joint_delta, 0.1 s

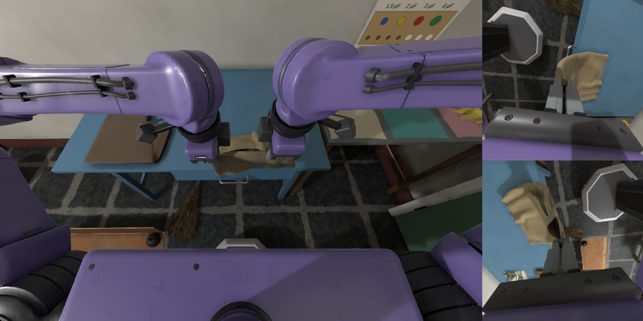R joints 150 37 66 130 -26 -86 13, 331 -72 1099, 14 6 -99, -99 0 -14, 6. L joints 119 38 92 129 -32 -110 37, 330 65 1088, 15 -2 -99, 99 0 15, 9. Torso joints 736. Base. Head 0 60. Camera 117 0 1435, 50 0 -87, 0 -100 0

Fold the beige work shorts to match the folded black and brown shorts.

R535504521426623402483498 L564484517422624446486497 B500500500
